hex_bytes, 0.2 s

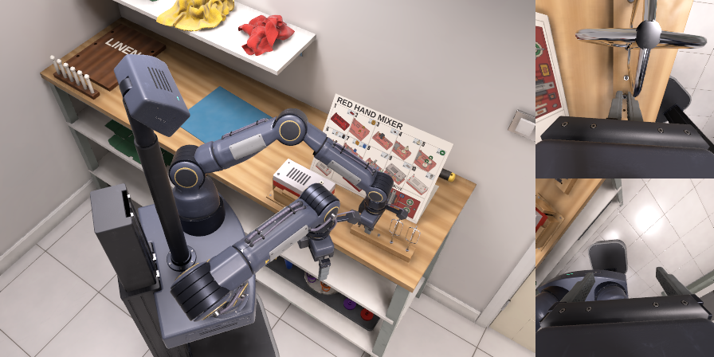R 90 1138 651, 0 100 0, 29 0 -96, 110. L 298 1440 921, 0 100 0, -57 0 -82, 8. Base. Camera 1484, -2 79 62, 100 2 0

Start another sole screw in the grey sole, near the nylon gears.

8008008008008008000007F680570C7FE7F77E4FFF800800800
